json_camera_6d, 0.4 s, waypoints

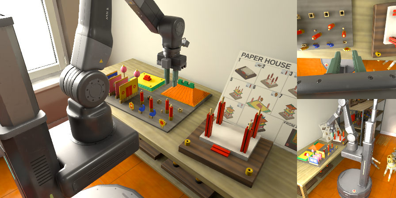R 93 -68 960, 3 86 51, 77 30 -56, 26. Base. Camera 651, -2 -86 -52
{"arm": {"position": [0.093, -0.068, 0.960], "rotation": [0.635, -0.408, 0.655, 0.772, 0.304, -0.559], "gripper": 0.026}, "base": [0.000, 0.000, 0.000]}

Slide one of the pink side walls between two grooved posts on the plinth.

{"arm": {"position": [-0.011, -0.109, 1.064], "rotation": [0.636, -0.409, 0.655, 0.772, 0.310, -0.555], "gripper": 0.026}, "base": [0.000, 0.000, 0.000]}
